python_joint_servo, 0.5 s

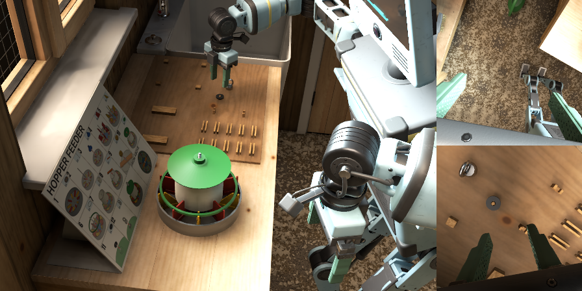R joints 117 88 -104 105 89 -83 -16, 390 -520 114, 1 1 -100, -55 84 1, 47. L joints 16 126 25 110 131 -94 31, 358 376 398, 0 0 -100, 0 -100 0, 110. Torso joints 460. Base. Camera 633 862 1082, -13 -73 -67, -99 15 4
right.servo_j([2.044, 1.528, -1.811, 1.825, 1.558, -1.451, -0.284])
right.gripper.move(0.047)
left.servo_j([0.285, 2.205, 0.442, 1.915, 2.286, -1.641, 0.538])
left.gripper.move(0.110)
torso.move(0.460)
base.move(0.000, 0.000, 0.000)

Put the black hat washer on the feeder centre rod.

right.servo_j([1.939, 1.546, -1.855, 1.731, 1.536, -1.304, -0.357])
right.gripper.move(0.050)
left.servo_j([0.286, 2.205, 0.442, 1.915, 2.286, -1.641, 0.539])
